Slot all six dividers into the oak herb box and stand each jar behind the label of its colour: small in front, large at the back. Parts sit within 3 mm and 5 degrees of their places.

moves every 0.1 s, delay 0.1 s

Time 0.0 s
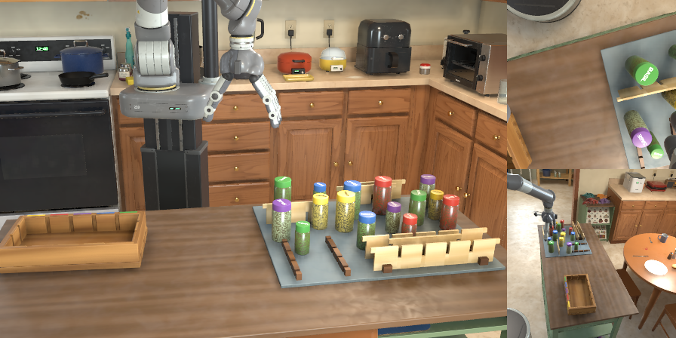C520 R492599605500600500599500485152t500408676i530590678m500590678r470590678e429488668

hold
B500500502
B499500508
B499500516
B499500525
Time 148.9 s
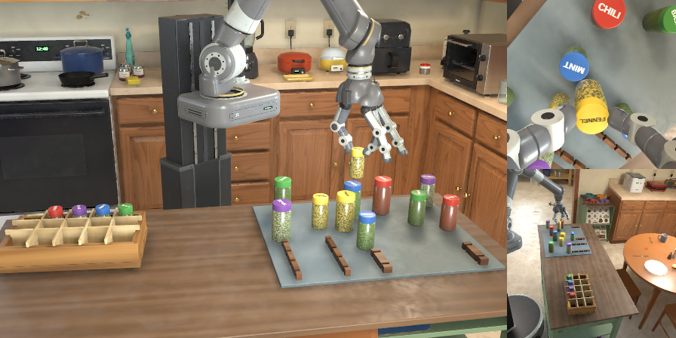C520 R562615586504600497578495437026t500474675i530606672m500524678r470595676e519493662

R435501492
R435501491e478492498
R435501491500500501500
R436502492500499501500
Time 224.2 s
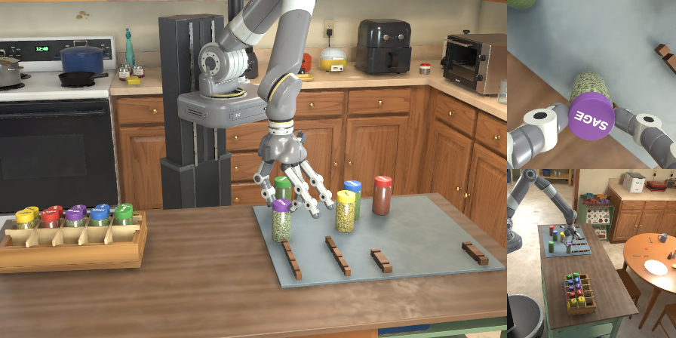C520 R517642563503600498577496436039t500467676i530619661m500530678r470619662e529509639

R499481499i500492505r500492505
R494474499i500492505r500492505e494489511
R486470498i500492505r500492505e491488510
R469471494i500493504r500492504
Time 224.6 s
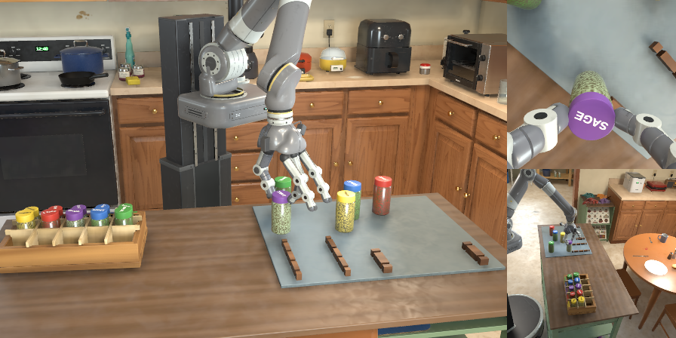C520 R516634562503600497577496436039t500468676i530609668m500530678r470609668e527506642

R452474489i500493504r500493504
R441479487i500493504r500493504
R438483487e475496483
R437487487i500494503r500495503e477500480
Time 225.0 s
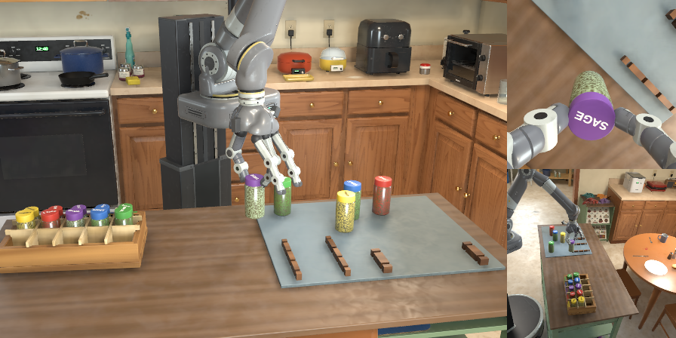C520 R497623558503600497577496436039t500468676i530601673m500530678r470601673e517500640

R436489487e475502479
R435490487e474504478
R436491487e473506477
R436491487e472507476
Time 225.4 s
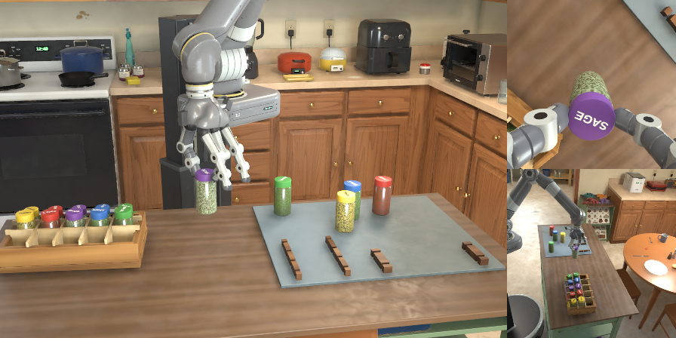C520 R469618552504600498577496436039t500468676i530596676m500530678r470596676e506501631

R436491487e470509476
R436491487e468512476
R436491487e466514476
R436492487e464516477
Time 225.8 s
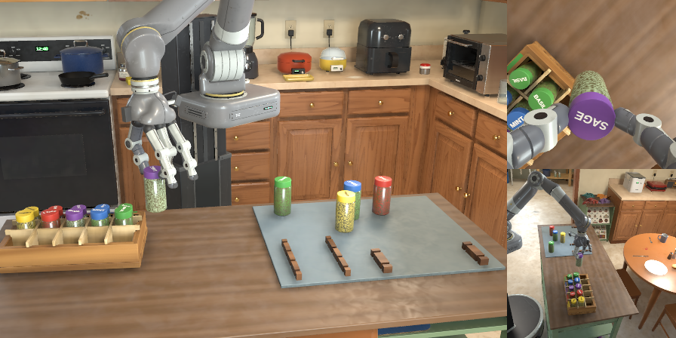C520 R440614546504600498577496436039t500468676i530595676m500530678r470596676e492506620

R436494487e461519478
R438496487e460521480
R443498488e461521482
R455501491e468519486
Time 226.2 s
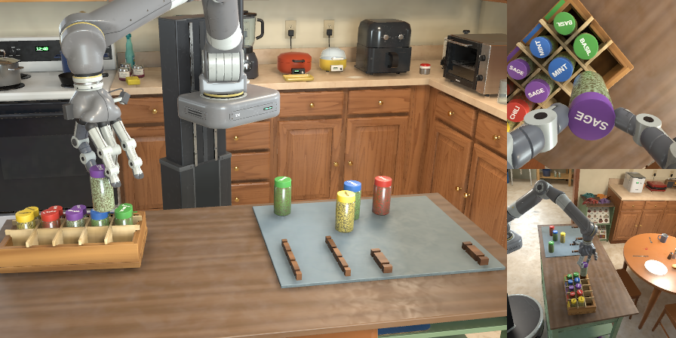C520 R411611540504600498577496436039t500468676i530595676m500530678r470596676e475514609

R469504494
R483505496
R492505498
R497503500
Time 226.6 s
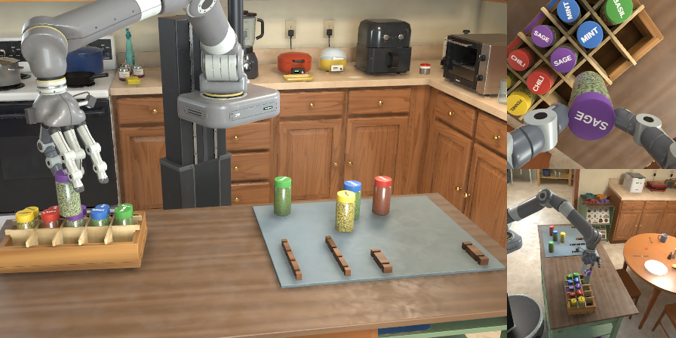C520 R396613537504600498577496436039t500468676i530595676m500530678r470596676e463522604

hold
hold
hold
R500506500
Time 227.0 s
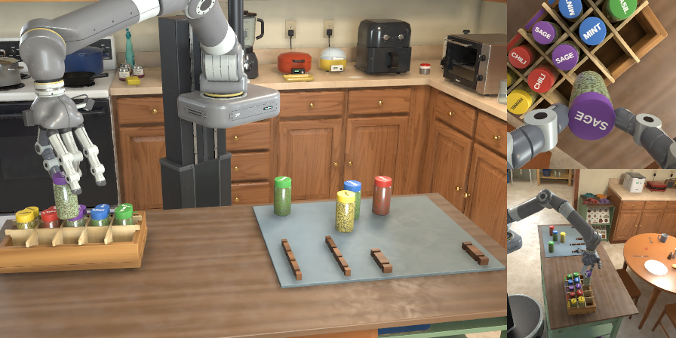C520 R395614537503600498577496436039t500468676i530595676m500530678r470596676e463522604

R500514501
R500521501
R500523500
R500521500
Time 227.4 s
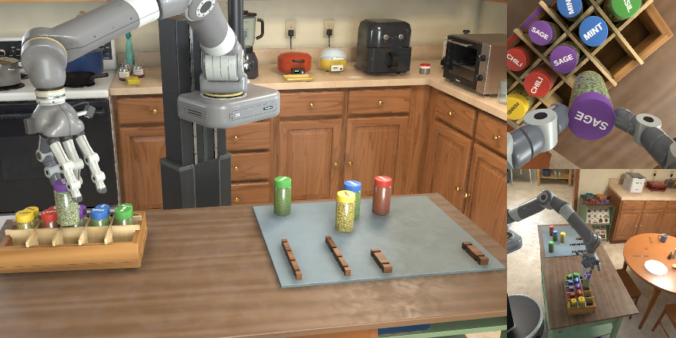C520 R395620537503600498577496436039t500468676i530595676m500530678r470596676e463524603

R501519500
R500521501
R501524501e501511493
R500524500
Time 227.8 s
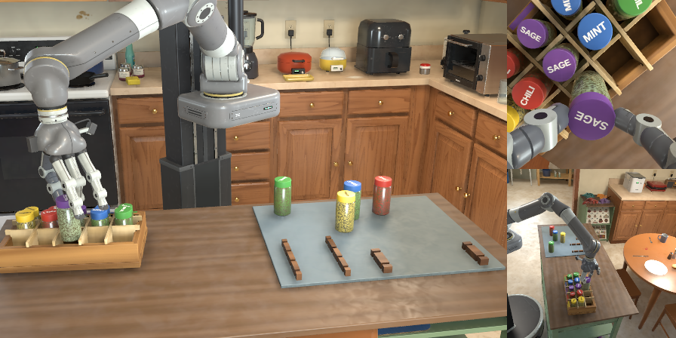C520 R395629537503600498577496436039t500468676i530595676m500530678r470596676e462527601

R500521499
R500514501
R500507501
R501503500
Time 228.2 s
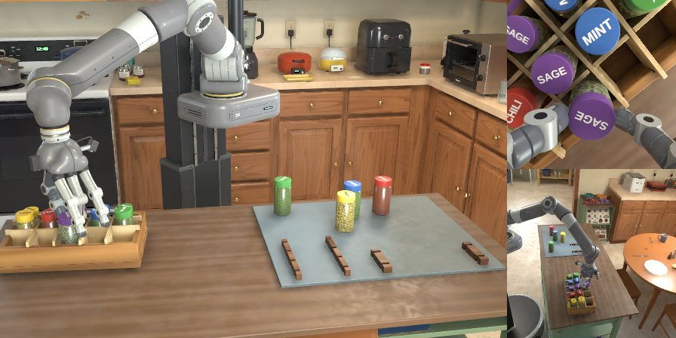C520 R395639537503600498577496436039t500468676i530595676m500530678r470596676e462532598

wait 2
R500501500t500512497m500482495r500499500
Rt500504499m500494499
Rt500499500m500501500r500501500
Rt500498500m500502500r500501500
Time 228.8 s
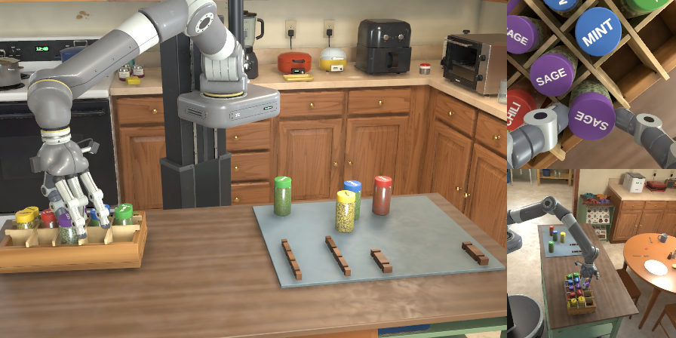C520 R395639537503600498577496436041t500467676i530595676m500531678r470595676e462532598

Rt500497500m500503500
Rt500496500m500504500
Rt500493500i500514493m500506500r500514492
Ri500517491r500518489
Rt500496500i500517490r500519488
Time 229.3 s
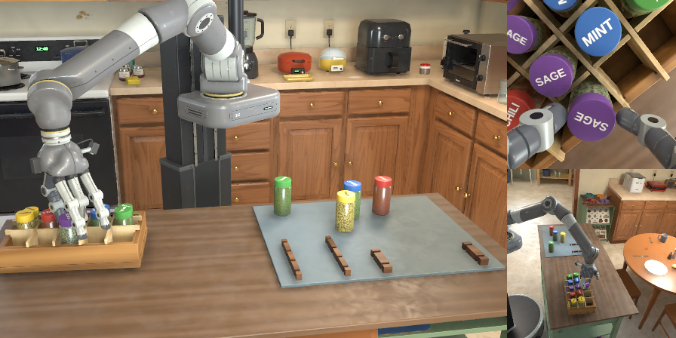C520 R395640537503600498577496436049t500463676i530598675m500535678r470598675e462532598

Ri500516489r500516488
Ri500513490r500512491
R500499500i500509492
R500497500r500504497
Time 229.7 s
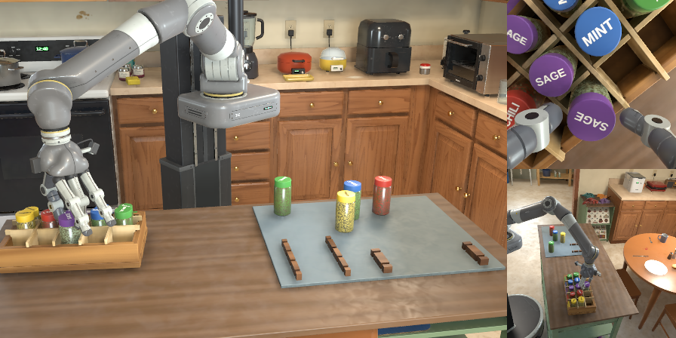C520 R395640537503600498577496436056t500459676i530621661m500538678r470620660e462532598

R500491501
R502483501i500503497
R509479505i500503497
R519479510i500506495
